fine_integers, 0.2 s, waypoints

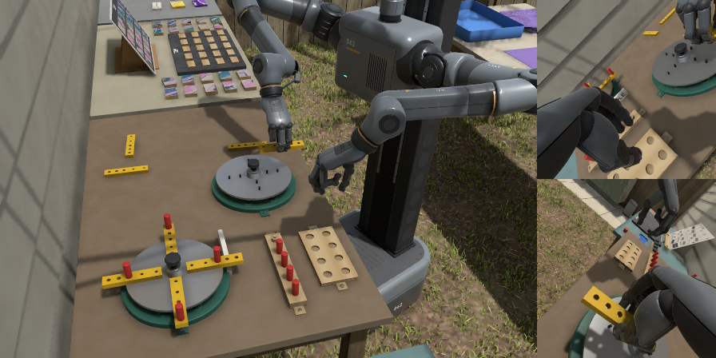R 446 8 128, 0 -2 -100, 37 93 -1, 21, tips 17 26 123, 25 63 125, 6 63 124, -13 42 57. L 501 279 165, 0 0 -100, -82 57 0, 33, tips 17 -22 124, 26 -72 125, 6 -71 125, -13 -40 66. Base. Camera 1182 962 871, -48 -66 -58, -81 59 0
44644,822,12816,5916,30771,-255,2061,1684,2597,12316,2497,6313,12469,560,6303,12444,-1350,4229,5700,50116,27938,16507,-14502,27841,53,3331,1733,-2172,12391,2578,-7193,12526,560,-7112,12456,-1312,-4041,6646,0,0,0

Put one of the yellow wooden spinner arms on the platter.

44272,2359,9101,5962,30780,-130,582,1873,4521,11729,2399,5321,12131,560,5409,12024,-1328,4152,5752,50148,27911,16502,-14503,27848,52,3315,1732,-2182,12392,2541,-7201,12523,560,-7120,12500,-1320,-4043,6618,0,0,-3
